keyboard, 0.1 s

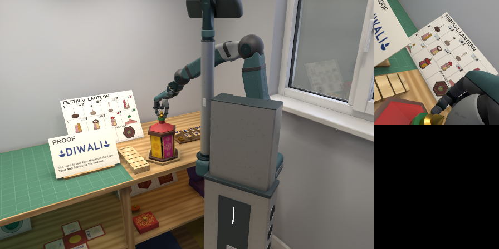R -136 493 1388, -3 100 2, -83 -4 56, 16, tips 14 26 125, 16 69 125, 7 45 69. Base. Camera 729, -1 37 93, 100 1 0

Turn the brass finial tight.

> x4 thumb -6 3 0 index 4 -2 0
